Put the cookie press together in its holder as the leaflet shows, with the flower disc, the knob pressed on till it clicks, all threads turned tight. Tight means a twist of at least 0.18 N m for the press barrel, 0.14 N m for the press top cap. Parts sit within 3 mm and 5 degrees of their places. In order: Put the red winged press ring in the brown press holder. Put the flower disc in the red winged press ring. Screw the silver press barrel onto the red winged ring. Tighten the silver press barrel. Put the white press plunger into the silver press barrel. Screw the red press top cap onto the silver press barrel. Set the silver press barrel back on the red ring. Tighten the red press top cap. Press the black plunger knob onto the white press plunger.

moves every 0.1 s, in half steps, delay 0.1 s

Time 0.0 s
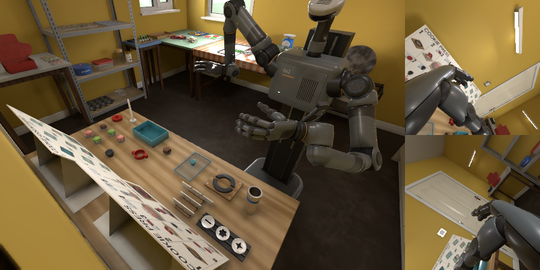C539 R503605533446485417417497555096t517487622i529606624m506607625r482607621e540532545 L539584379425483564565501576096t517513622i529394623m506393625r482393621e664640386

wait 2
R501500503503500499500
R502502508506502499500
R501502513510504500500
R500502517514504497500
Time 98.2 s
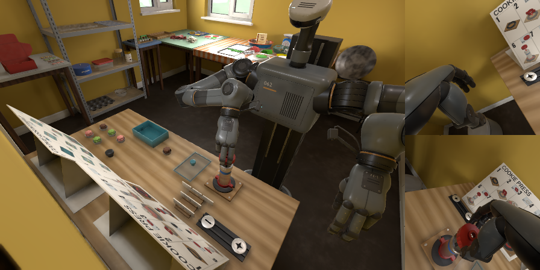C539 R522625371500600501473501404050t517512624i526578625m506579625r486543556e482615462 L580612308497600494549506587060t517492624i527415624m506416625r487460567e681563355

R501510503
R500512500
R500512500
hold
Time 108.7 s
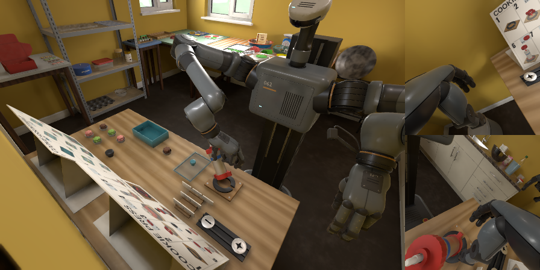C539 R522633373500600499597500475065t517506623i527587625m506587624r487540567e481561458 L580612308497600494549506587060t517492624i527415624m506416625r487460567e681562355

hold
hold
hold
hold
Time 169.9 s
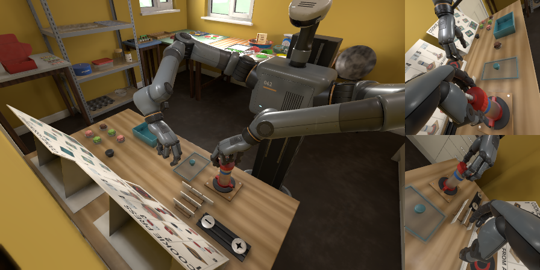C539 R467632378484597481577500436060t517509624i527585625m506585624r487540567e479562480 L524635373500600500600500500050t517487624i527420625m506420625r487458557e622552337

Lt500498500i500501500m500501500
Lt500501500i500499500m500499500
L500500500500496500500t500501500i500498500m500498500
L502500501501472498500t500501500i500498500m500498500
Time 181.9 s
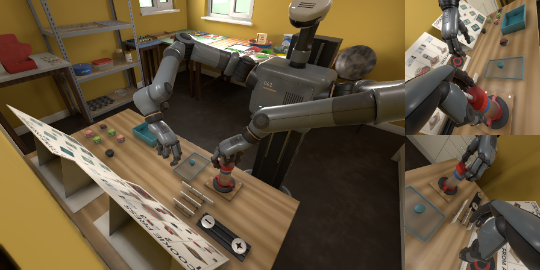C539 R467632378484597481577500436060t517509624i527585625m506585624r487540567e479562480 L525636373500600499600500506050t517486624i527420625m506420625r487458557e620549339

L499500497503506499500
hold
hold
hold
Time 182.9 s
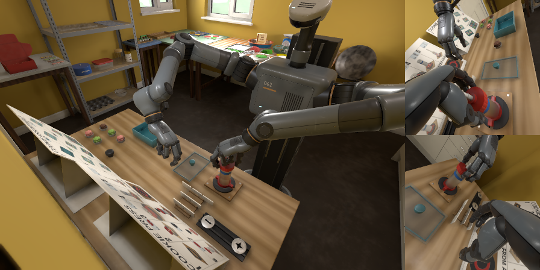C539 R467632378484597481577500436060t517509624i527585625m506585624r487540567e479562480 L525636373500600500600500503055t517489624i527418625m506418625r487458557e622552337

L499500502499420497500t500506500i501494500m500494500r500501504e449476521
L497500501498404499500t500505500r500502506
L497498501497396501500i500498500m500497500r500502506
L498498499497392501500r500501505
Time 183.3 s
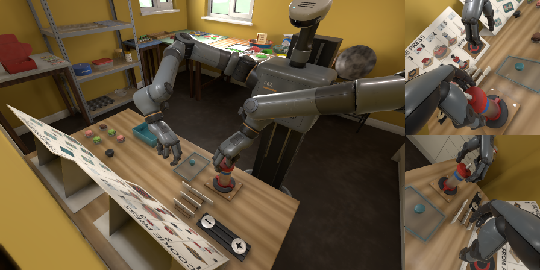C539 R467632378484597481577500436060t517509624i527585625m506585624r487540567e479562480 L524636373500600501581499559065t517494624i527412625m506412625r487460561e612547341

L498498499498392499500r500500504
L499500502499392497500e411508548
L499502502499392497500
L500500500498392499500e429516546
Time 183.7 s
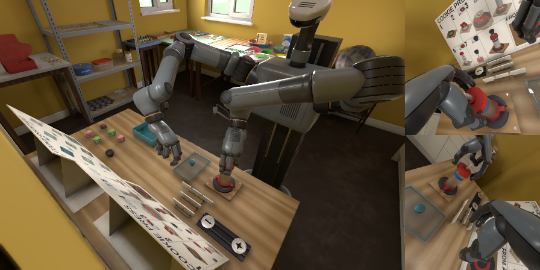C539 R467632378484597481577500436060t517509624i527585625m506585624r487540567e479562480 L524636373500600501514499599066t516494624i527413625m506412625r487460566e594546350

L501500498499390497500
L500500500499392497500
L503502499501392498500
L501500498500394500500
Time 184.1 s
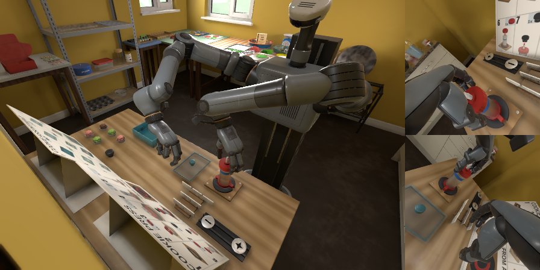C539 R467632378484597481577500436060t517509624i527585625m506585624r487540567e479562480 L524636373500600500438500578066t516495624i527413625m506412625r487460566e581552357

L501500498501394498500e483540496
L503500499501392498500
L503500499500392500500
L502500497500396500500
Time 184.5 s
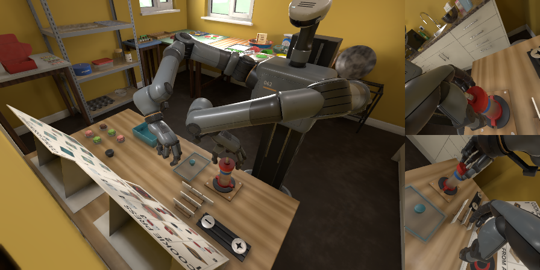C539 R467632378484597481577500436060t517509624i527585625m506585624r487540567e479562480 L524636373500600500400500509066t516495624i527413625m506412625r487460566e577561356

L502500497500402500500
L501500498500412500500
L500500500502444501500
L502500501502480501500
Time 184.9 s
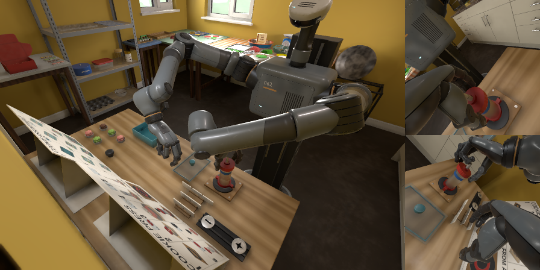C539 R467632378484597481577500436060t517509624i527585625m506585624r487540567e479562480 L525636372500600499417500444066t516495624i527413625m506412625r487460566e582567349

hold
L500500500
Lt500498500i500502500m500502500
Lt500493500i499507500m500508500
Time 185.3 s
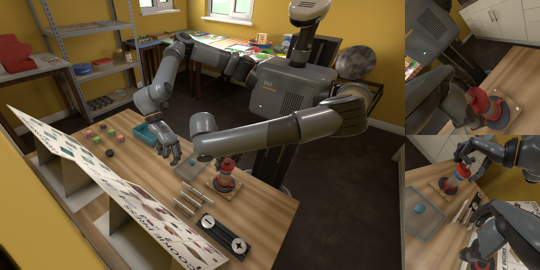C539 R467632378484597481577500436060t517509624i527585625m506585624r487540567e479562480 L525636373500600500419500442066t516494624i527413625m506412625r487460566e584567347

Lt500489500i499511500m500512500
Lt500489500i499511500m500511500
Lt500502500i500501500m500500499
Lt501492499i500503499m500504498
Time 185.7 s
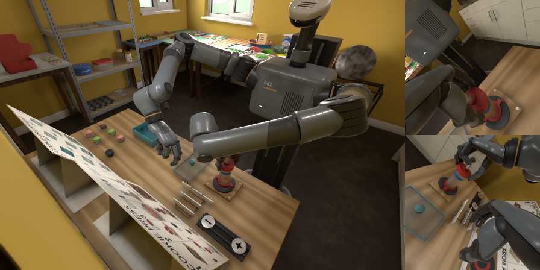C539 R467632378484597481577500436060t517509624i527585625m506585624r487540567e479562480 L525636373500600500419500442053t516490624i526421625m506420625r487460566e584567347

Lt502481498i500507499m500508498r500500497
Lt502472495i499512498m500513497
L500500500500502500500r500500497
L500500500500522500500t502473495i499514498m500515497r500500497e488492514
L500500500500548500500r500500497
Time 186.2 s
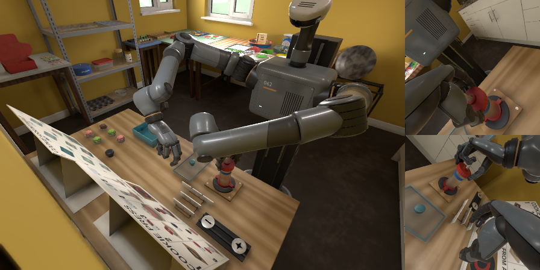C539 R467632378484597481577500436060t517509624i527585625m506585624r487540567e479562480 L525636372500600500418500442050t517487624i526421625m506420624r487460563e584567347

L499500502500572500500r500500497
L499500502499588502500
L499500502499596502500t502473495r500499497
L499502502500600500500
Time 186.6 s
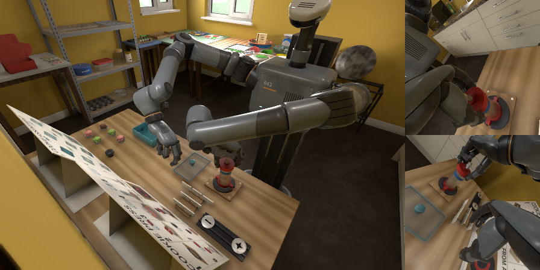C539 R467632378484597481577500436060t517509624i527585625m506585624r487540567e479562480 L525636372500600500401500487050t517487624i526421625m506421625r487460560e579564353

L499502502500600500500e497460522
L499502502499600502500r500499499
L499502502499600502500
L499502502499600502500
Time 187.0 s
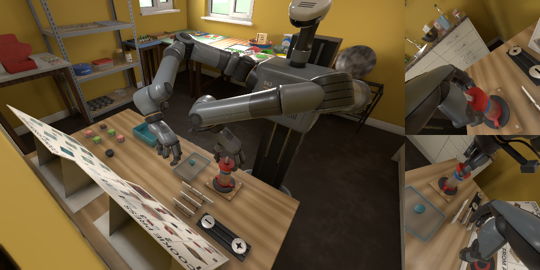C539 R467632378484597481577500436060t517509624i527585625m506585624r487540567e479562480 L524636372500600500418500557050t517487624i526421625m506421625r487459557e578557357

L499502502499598502500
L501502503501598503500
L501502503502592501500e547466481
L501502503500580500500
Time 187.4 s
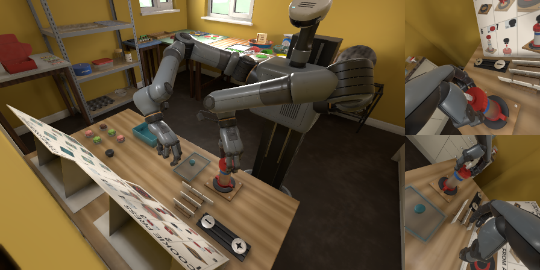C539 R467632378484597481577500436060t517509624i527585625m506585624r487540567e479562480 L524636373500600500477500597050t517487624i526421625m506421625r487458557e585549355

L502502501500550500500
L502502501
hold
hold
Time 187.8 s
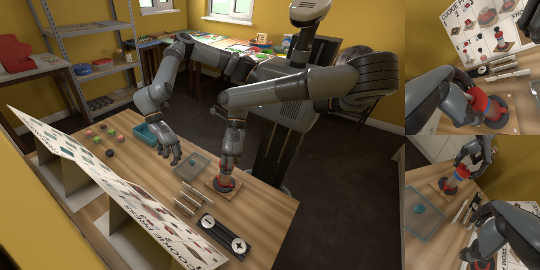C539 R467632378484597481577500436060t517509624i527585625m506585624r487540567e479562480 L524636373500600500517500599050t517487624i526421625m506421625r487458557e592545353

L502502501500524500500
L502502501500546500500
L502502501502534501500
L502502501502512501500
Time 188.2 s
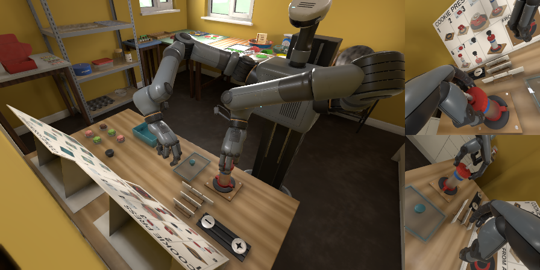C539 R467632378484597481577500436060t517509624i527585625m506585624r487540567e479562480 L524636373500600499533501595050t517487624i526421625m506421625r487458557e595545351

hold
Lt499472495r500499499
L500502500500502500500
L502502501500514500500
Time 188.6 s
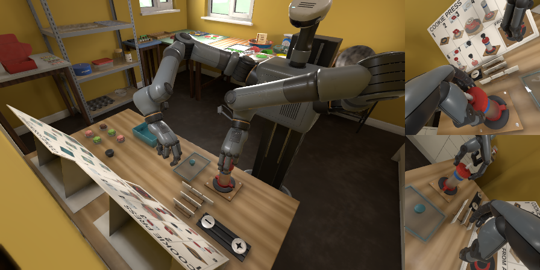C539 R467632378484597481577500436060t517509624i527585625m506585624r487540567e479562480 L524636373500600499538501593050t518488624i526421625m506421625r486458557e596544350

L502502501500524500500
L502502501503518499500
L500502500503508499500
hold
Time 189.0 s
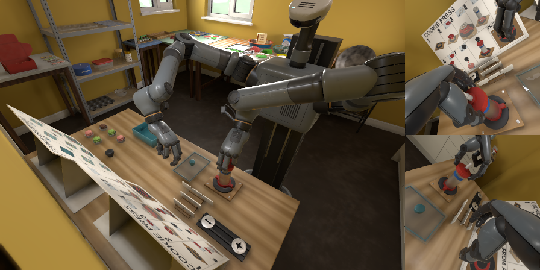C539 R467632378484597481577500436060t517509624i527585625m506585624r487540567e479562480 L524636373500600500548500588050t517488624i526421625m506421625r486457556e599544349

hold
L502502501500522500500
L502502501500540500500
L503502499500530500500
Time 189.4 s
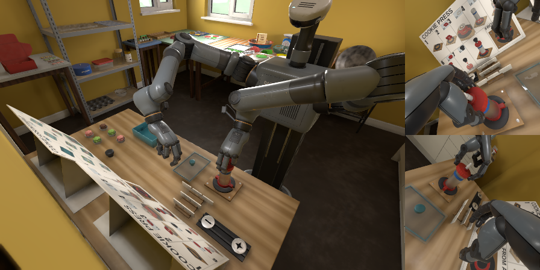C539 R467632378484597481577500436060t517509624i527585625m506585624r487540567e479562480 L524636373500600500554500584050t517487624i526421625m506421625r486457556e600544348

Lt496473495i499514498m500513497
hold
Lt493472494i499515498
L499502502502506501500
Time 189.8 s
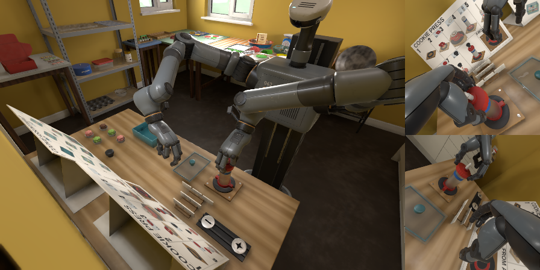C539 R467632378484597481577500436060t517509624i527585625m506585624r487540567e479562480 L524636373500600499563500577050t521488624i527421625m506422625r486457556e603545346

L499502502502512501500
L499502502500518500500
hold
hold
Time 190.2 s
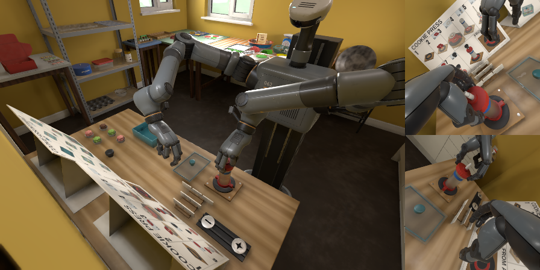C539 R467632377484597481577500436060t517509624i527585625m506585624r487540567e479562480 L524636373500600499568501574049t517487624i527420625m506423624r486457556e605545345

hold
R466502520496510502500t500501500 Lt498486498i500508499m500506499
R433504541492522504500t501508500i500496500m500496500r500500499 L499502502503506499500t501500500i500501500m500501500
R410508557487536505500t500502500i500498500m500498500 Lt500501500i500499500m500499500
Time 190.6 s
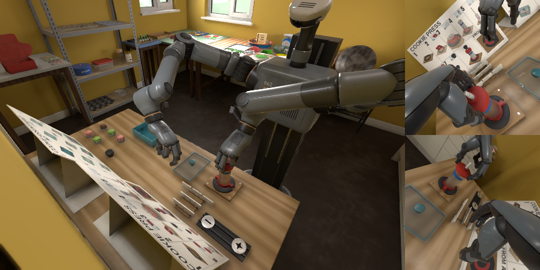C539 R464632379483597481575500434060t517509624i527585625m506585624r487540567e479562481 L525636372500600499568501573050t517487624i527420625m506423624r486457556e605545345

R399508561483548507500t500505500i500497500m500497500e515500569 Lt499501500i500498500m500498500
R392508564484554506500t501514498i499492500m500493499r500500497e519498564 L499500502500502500500t499501500i500498500m500498500
R395508561484556501500t500503500i500498500m500498500r500500501e516502550 L500498500t500502500i500497500m500497500
R395512561485560497500t500495500i500501500r500500501e514504539 Lt500507500i501492500m500490500r500501504
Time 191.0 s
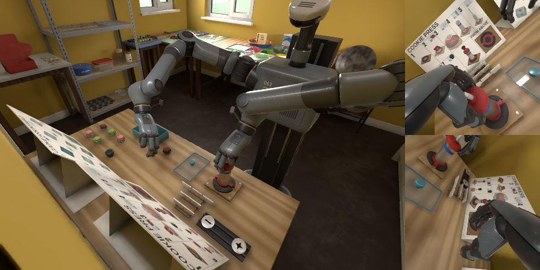C539 R443634392472593478550494414047t517517624i527580625m506581624r487540566e482563495 L524636373500600500570500571055t517490624i527418625m506420625r486457556e606545345

R392510561487560498500 L500494500t500506500i501494500m500489500r500503506
R392510561490554498500 L500472500t500504500m500493500r500503507
R393514562491548499500m500501500 L502446497t500501500m500499500r500501506e528474505
R406514554493536500500 L513428477499496502500r500500504
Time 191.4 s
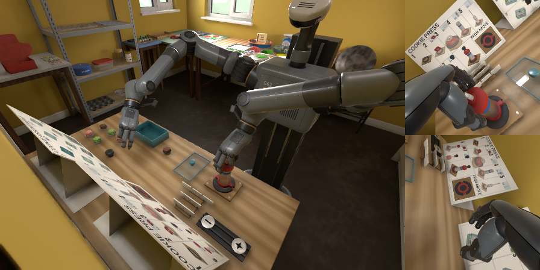C539 R419636406466592482510484402051t517513624i527581625m506580624r487540567e484564501 L524634373500600500570500571069t517496624i527411625m506410625r487460562e607544345

R423514544496524499500 L528424456498490503500
R445516530497512501500 L547442428498482503500r500500501
R466516518 L562464407497472505500r500500501
R484510509 L569478397499466504500
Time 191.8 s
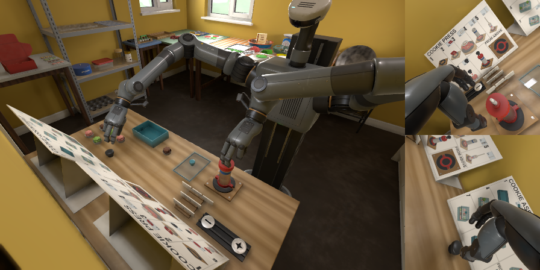C539 R402639416464592484491480402052t517512624i527581625m506581624r487540567e483567500 L530619364498600498565503576069t517496624i527411625m506411625r487460566e621540344

R495502504 L572480396500462500500e587510497
L577482400500458500500e580510504
R500498500 L579482404499458502500e577514505
L584486407497458501500e574520505
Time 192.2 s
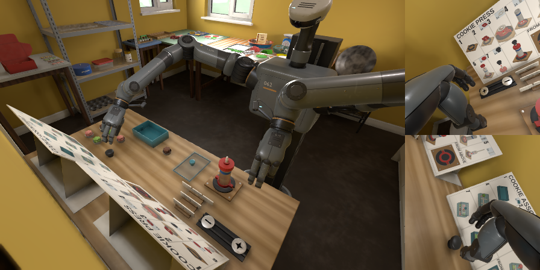C539 R400640418463592485491480402052t517512624i527581625m506581624r487540567e482569499 L545615342496600498542504591069t517496624i527411625m506411625r487460567e641542343

L588488408497460501500e574526510
L590490412496464499500e573528514
L590492416494468501500e571530517
L579494431494476501500
